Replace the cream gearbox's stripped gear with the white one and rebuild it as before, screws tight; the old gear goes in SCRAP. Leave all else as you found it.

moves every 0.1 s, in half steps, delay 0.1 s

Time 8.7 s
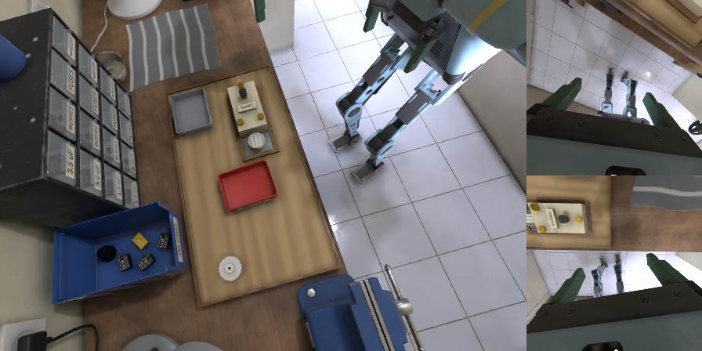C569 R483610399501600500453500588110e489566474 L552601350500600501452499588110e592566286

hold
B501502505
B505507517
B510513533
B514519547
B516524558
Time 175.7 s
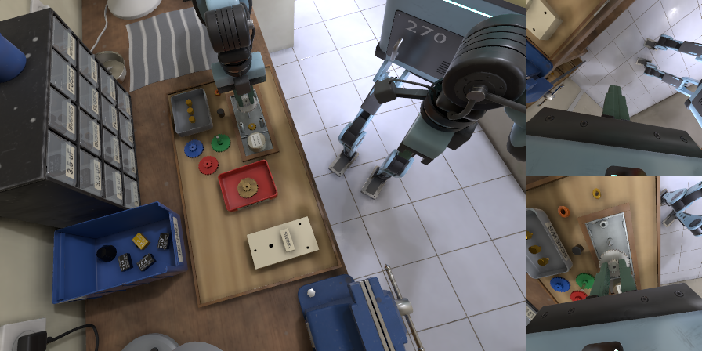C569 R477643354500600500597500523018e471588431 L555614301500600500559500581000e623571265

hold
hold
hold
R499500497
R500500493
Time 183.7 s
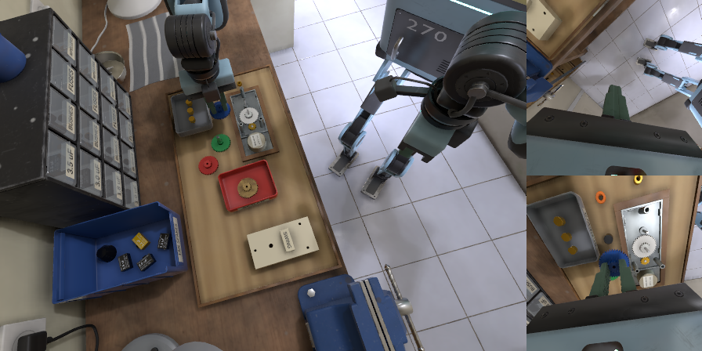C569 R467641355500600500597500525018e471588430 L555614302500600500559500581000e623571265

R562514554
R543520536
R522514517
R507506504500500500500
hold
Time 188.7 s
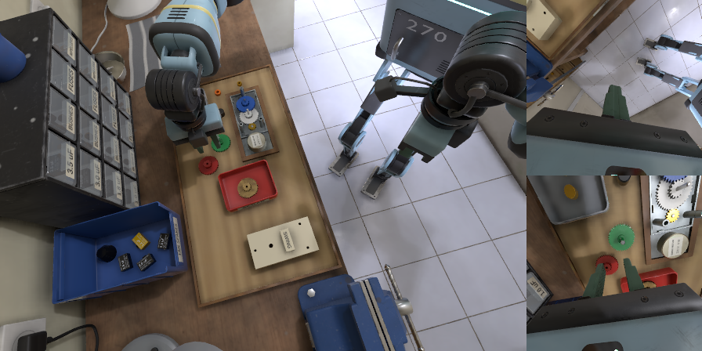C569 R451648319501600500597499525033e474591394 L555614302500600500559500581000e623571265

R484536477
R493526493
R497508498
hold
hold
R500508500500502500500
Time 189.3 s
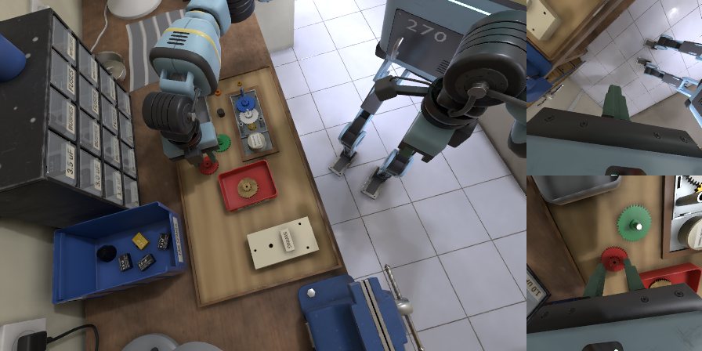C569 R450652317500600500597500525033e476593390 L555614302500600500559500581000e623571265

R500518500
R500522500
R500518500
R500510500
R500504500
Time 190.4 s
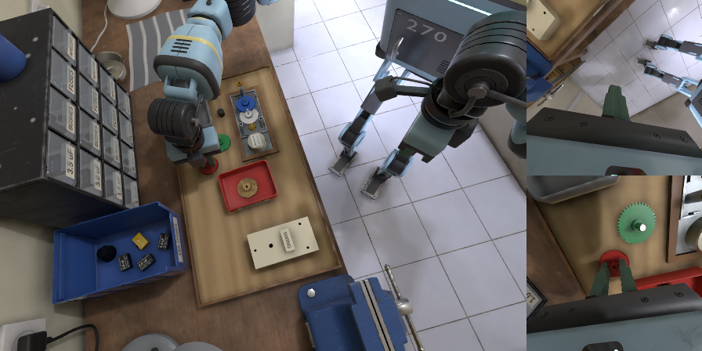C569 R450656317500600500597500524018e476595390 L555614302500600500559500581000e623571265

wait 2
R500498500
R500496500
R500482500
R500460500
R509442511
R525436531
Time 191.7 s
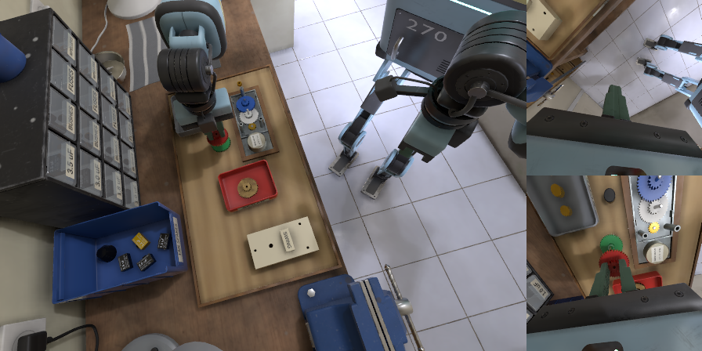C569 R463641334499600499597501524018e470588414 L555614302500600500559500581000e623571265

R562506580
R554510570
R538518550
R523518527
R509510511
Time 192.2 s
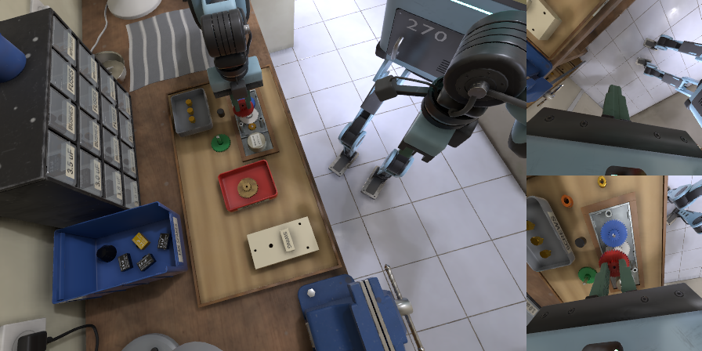C569 R476643352500600500597500524018e470590429 L555614302500600500559500581000e623571265

hold
hold
hold
R500504500
R500506500
R500508500
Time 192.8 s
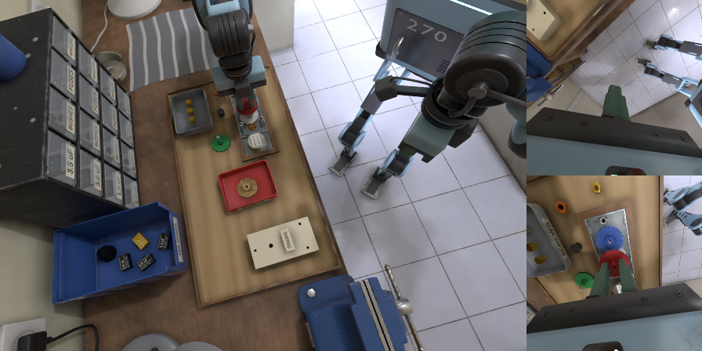C569 R477645353500600500597500524018e471590430 L555614302500600500559500581000e623571265

R500510500
R500512500
R500512500
R500510500
R500512500
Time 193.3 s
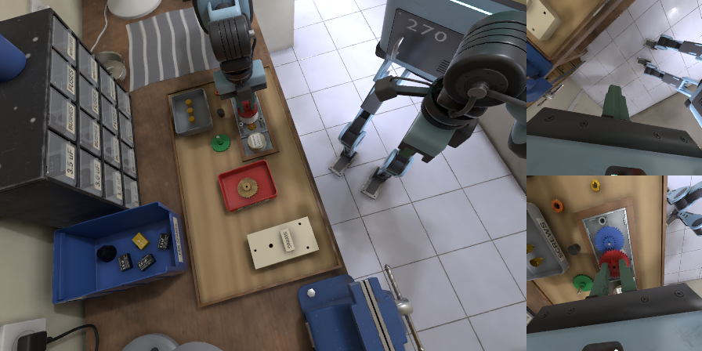C569 R477647353500600500597500524018e470591430 L555614302500600500559500581000e623571265

R500512500
R500510500
R500510500
R500512500e499496497
R500512500502500501500
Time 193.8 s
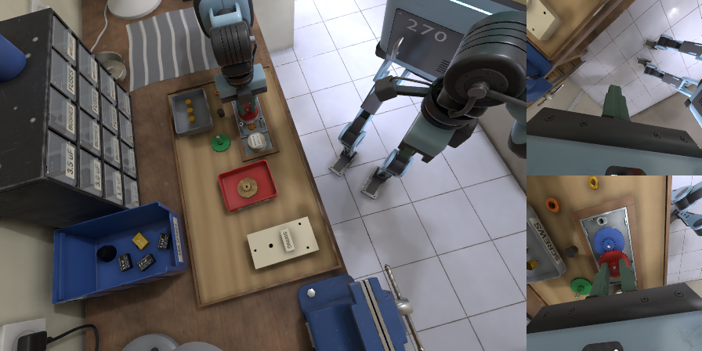C569 R477651353500600500597500524018e470592429 L555614302500600500559500581000e623571265

R500510500
hold
hold
R500500500
hold
hold
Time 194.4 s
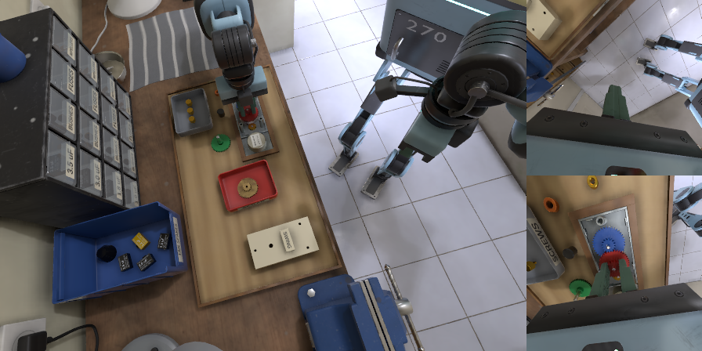C569 R477651353500600501597500524018e470592429 L555614302500600500559500581000e623571265

hold
hold
R498500499500500500515
hold
R500500500
hold
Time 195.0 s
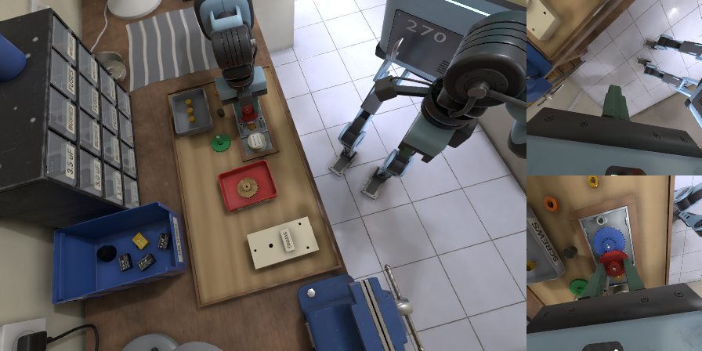C569 R477651353500600501597500524033e470592429 L555614302500600500559500581000e623571265

R502488501
R501468503
R483458486
R457464456
R436480435
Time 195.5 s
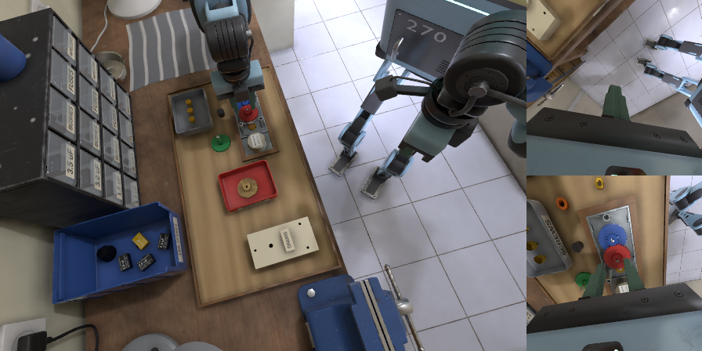C569 R473644349500600501597500524033e470590425 L555614302500600500559500581000e623571265

R427494426500498500500
R436506435e503496432
R452516453
R470516473
R488510489
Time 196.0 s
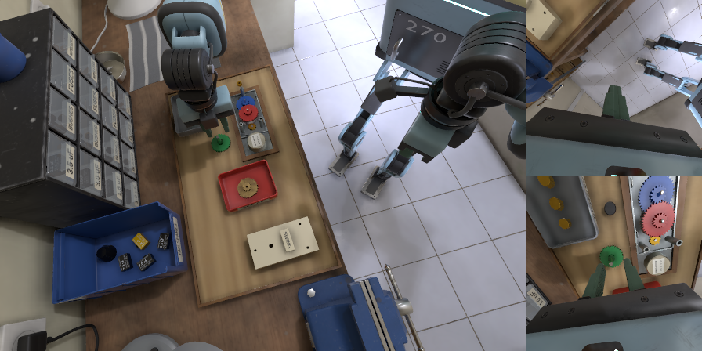C569 R457646334500600501597500525033e471590409 L555614302500600500559500581000e623571265

hold
hold
hold
hold
R500514500500500500489
R500530500
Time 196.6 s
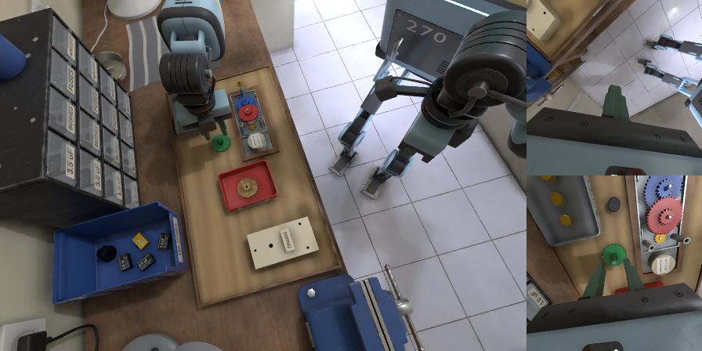C569 R457647334499600501597500525027e471590409 L555614302500600500559500581000e623571265

R500538500
R499534497498502499500
R501520498
hold
R500500500
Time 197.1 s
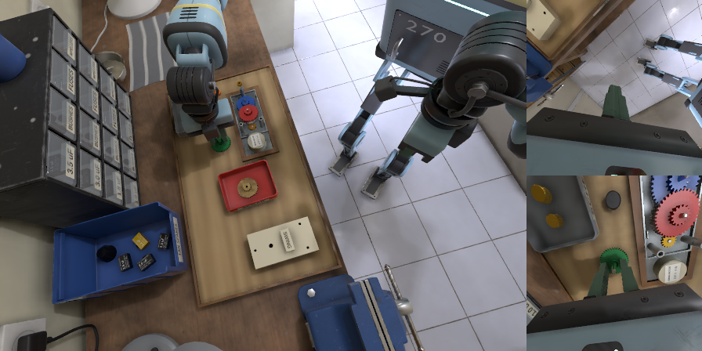C569 R458654334500600500597500524022e471593409 L555614302500600500559500581000e623571265

hold
R500500500500498500484
hold
hold
hold
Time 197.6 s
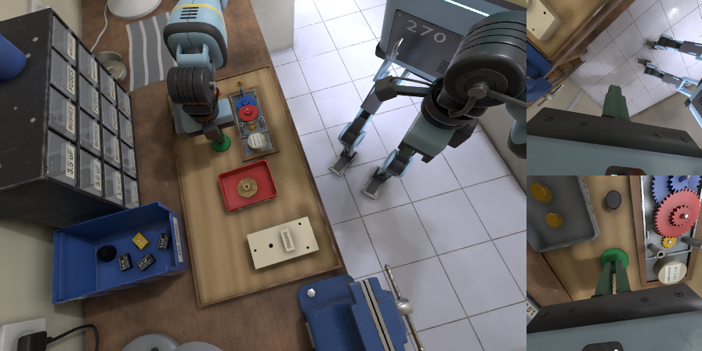C569 R458654334500600500597500525006e471593409 L555614302500600500559500581000e623571265

hold
R500498500500502500497
R500492500
R500472500
R502454504
R513440521
R526438544
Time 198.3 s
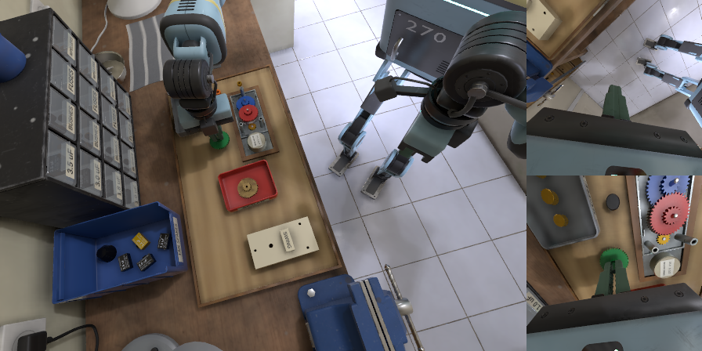C569 R459645335500600500597500524006e470590412 L555614302500600500559500581000e623571265

R538456565
R547480580
R553498586e504496583
R552506584
R541514564501498498500
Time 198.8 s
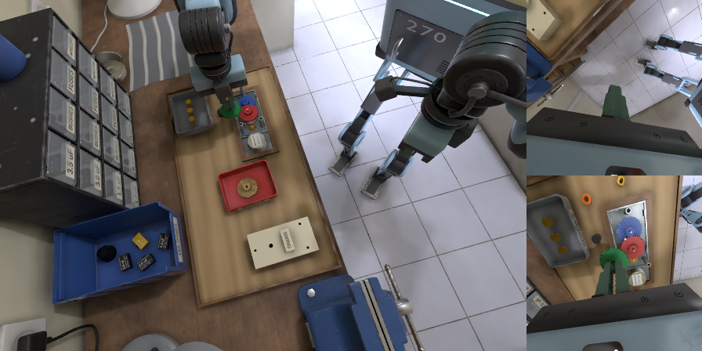C569 R471639356499600500597501524006e471588433 L555614302500600500559500581000e623571265

R527520542
R513514521
hold
hold
hold
R500502500
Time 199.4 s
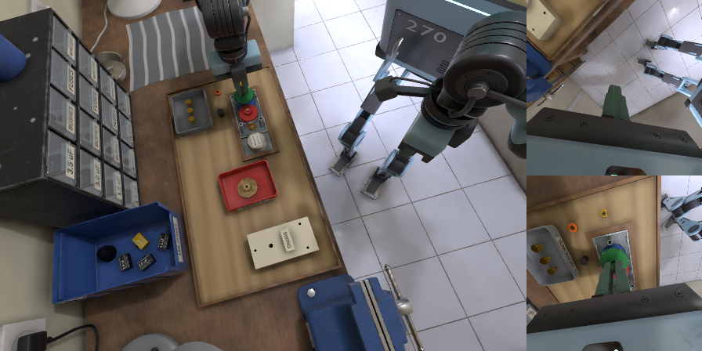C569 R475642362500600500597500525006e472589439 L555614302500600500559500581000e623571265

R500506500
R498510499
R500512500
R500512500
R500510500
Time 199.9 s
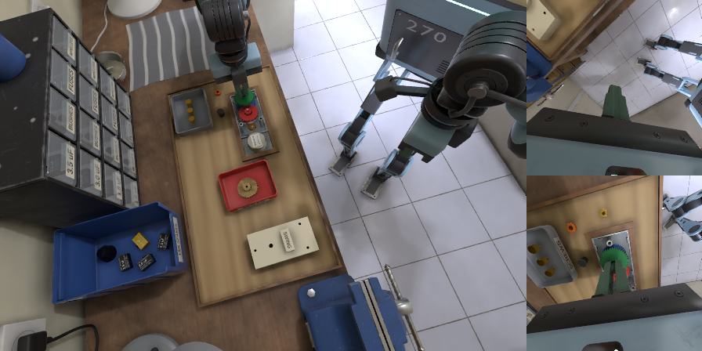C569 R475644362500600500597500525006e472590439 L555614302500600500559500581000e623571265

R500510500
R501512498
R500514500
R499512502
R499510502
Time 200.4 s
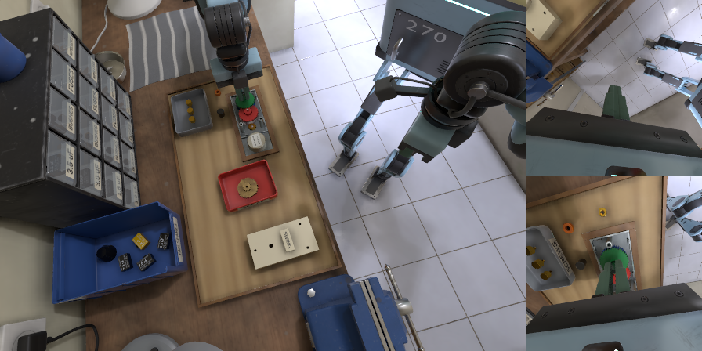C569 R475647362500600500597500525006e472591438 L555614302500600500559500581000e623571265

R502508501
hold
R500500500
hold
hold
hold
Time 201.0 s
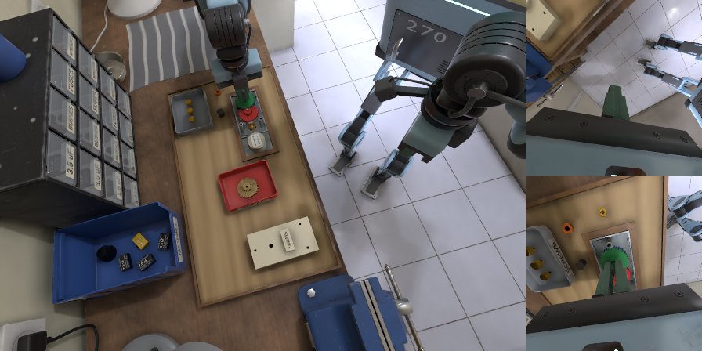C569 R475647362500600500597500525006e472591438 L555614302500600500559500581000e623571265

hold
hold
R500500500500500500522
hold
hold
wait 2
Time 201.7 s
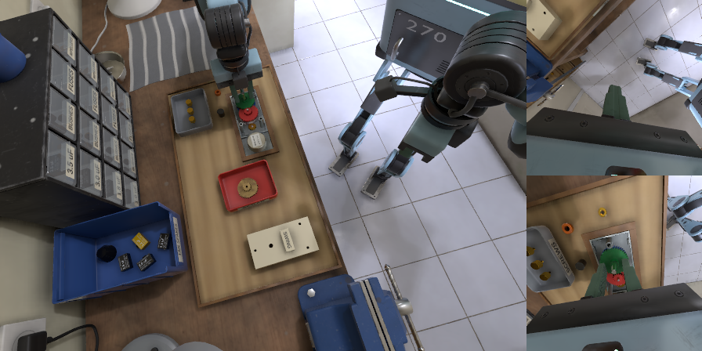C569 R475647362500600500597500525028e472591438 L555614302500600500559500581000e623571265

R500484500
R502460501
R495456521
R487468551
R481490571
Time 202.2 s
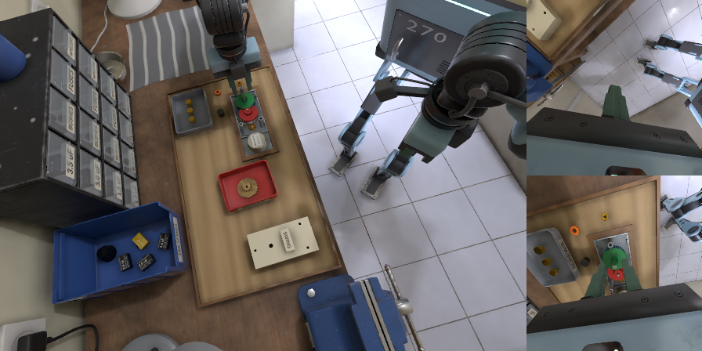C569 R473639369500600500597500525028e473590444 L555614302500600500559500581000e623571265

R479510578
R482534565502502501500
R487558544
R492560523
R496548509
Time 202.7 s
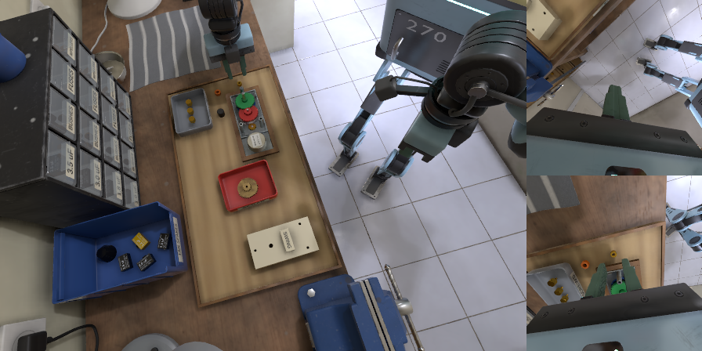C569 R470649382500600501597500524028e479593458 L555614302500600500559500581000e623571265

R501530503
hold
hold
R498500499
R498508499
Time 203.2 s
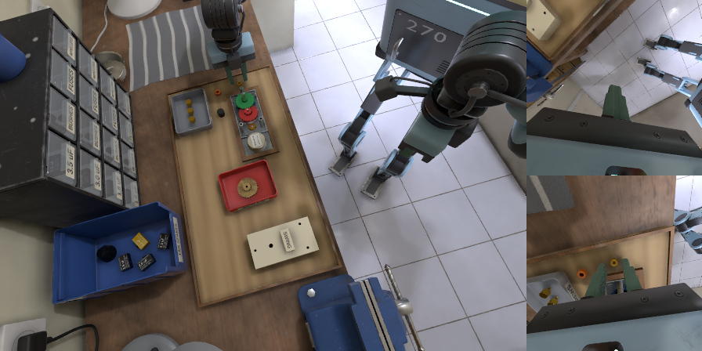C569 R470654382500600501597500524028e479593458 L555614302500600500559500581000e623571265

R500516500
R500520500
R500520500498498499500
R501512498
R500504500500500500500
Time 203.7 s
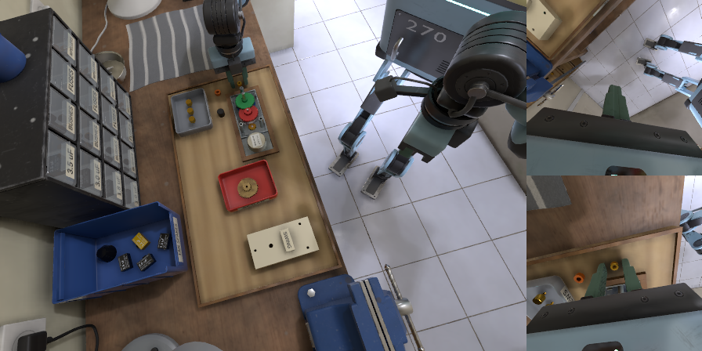C569 R470658382500600500597500525028e479594458 L555614302500600500559500581000e623571265

hold
hold
R500500500500500500482
hold
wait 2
R500498500500500500496
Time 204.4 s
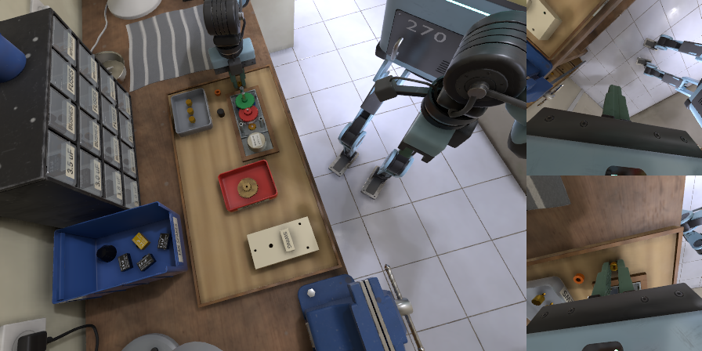C569 R470658382500600500597500524013e479594458 L555614302500600500559500581000e623571265

R500496500
R500480500
R502454501
R504434493
R506426480
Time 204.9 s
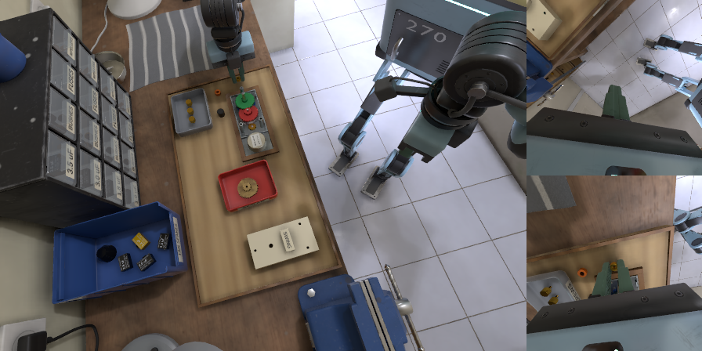C569 R470647381500600500597500524013e479593458 L555614302500600500559500581000e623571265

R511436459e480480458
R515456435
R519476419
R523494412
R522506418
